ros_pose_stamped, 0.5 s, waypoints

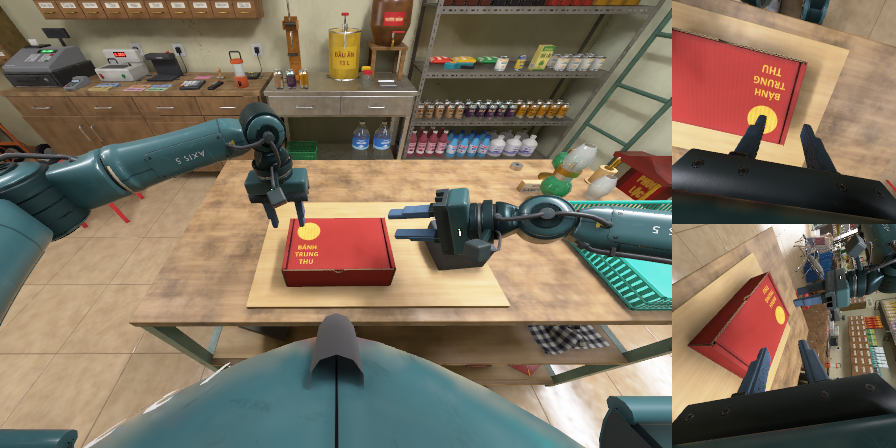R 419 -121 195, 37 82 -43, 18 39 90, 40. L 471 106 152, 0 -4 -100, -2 100 -5, 48. Base. Head 0 46. Camera 110 0 516, 69 0 -72, 0 -100 0
right_pose: {position: {x: 0.4187, y: -0.1207, z: 0.1947}, orientation: {x: 0.180, y: 0.825, z: 0.524, w: 0.111}}
right_gripper: {position: 0.0400}
left_pose: {position: {x: 0.4706, y: 0.1061, z: 0.1523}, orientation: {x: -0.008, y: 1.000, z: -0.023, w: 0.002}}
left_gripper: {position: 0.0485}
base: {forward: 0.0000, left: 0.0000, turn_left: 0.000}
head: {pan: 0.002, tilt: 0.804}

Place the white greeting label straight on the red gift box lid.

right_pose: {position: {x: 0.4478, y: -0.1398, z: 0.1962}, orientation: {x: 0.341, y: 0.757, z: 0.511, w: 0.224}}
left_pose: {position: {x: 0.5027, y: 0.1023, z: 0.1667}, orientation: {x: -0.008, y: 1.000, z: -0.010, w: 0.004}}
